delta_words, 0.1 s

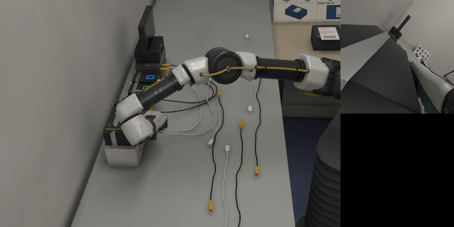R -128 923 1072, 12 95 29, 19 -31 93, 0, tips 12 44 106, 18 57 109, 7 45 62, -10 43 55, -22 42 51. Base. Camera 1815, -5 62 79, 100 8 0

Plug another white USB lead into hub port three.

R right 9 near 1 tipaway 0 open 1t511525474i508468470m500500500r500500500l500500500
